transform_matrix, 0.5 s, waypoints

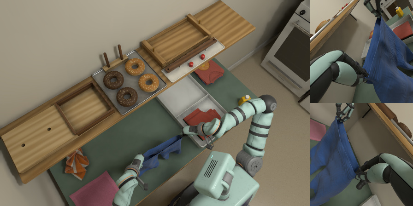R 402 -48 332, 13 10 -99, 79 59 16, 0, tips 15 46 103, 19 52 107, 5 27 98. L 437 203 321, 14 -16 -98, -57 79 -21, 0, tips 7 -37 104, 17 -36 103, 3 -43 107. Base. Camera 187 306 1473, 36 -27 -89, -62 -79 -1
right matrix: -0.596 0.792 0.131 0.402 0.803 0.589 0.096 -0.048 -0.001 0.162 -0.987 0.332; gripper: 0.000; thumb: 0.015 0.046 0.103; index: 0.019 0.052 0.107; middle: 0.005 0.027 0.098
left matrix: -0.808 -0.572 0.137 0.437 -0.588 0.792 -0.161 0.203 -0.016 -0.211 -0.977 0.321; gripper: 0.000; thumb: 0.007 -0.037 0.104; index: 0.017 -0.036 0.103; middle: 0.003 -0.043 0.107
base: 0.000 0.000 0.000

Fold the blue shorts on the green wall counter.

right matrix: -0.553 0.820 0.145 0.397 0.833 0.545 0.095 -0.057 -0.001 0.173 -0.985 0.357; thumb: 0.020 0.078 0.080; index: 0.015 0.021 0.091
left matrix: -0.819 -0.559 0.133 0.399 -0.574 0.802 -0.164 0.196 -0.015 -0.211 -0.977 0.355; thumb: 0.018 -0.073 0.081; index: 0.013 -0.015 0.089; middle: 0.005 -0.027 0.097
